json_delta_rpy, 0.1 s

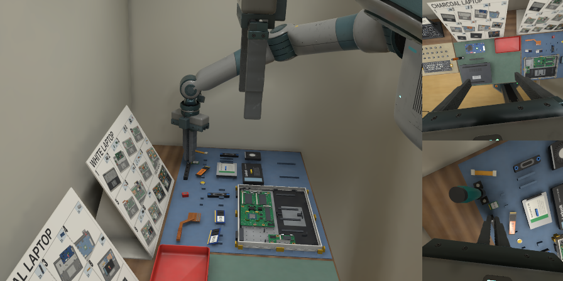R 613 -591 38, 0 0 -100, -84 54 0, 10. L 486 192 513, 0 0 -100, 0 -100 0, 128. Base. Camera 550 908 736, -1 -92 -39, -100 0 3

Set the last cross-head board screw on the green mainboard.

{"right": {"position": {"x": 0.5, "y": -0.7, "z": -3.0}}}
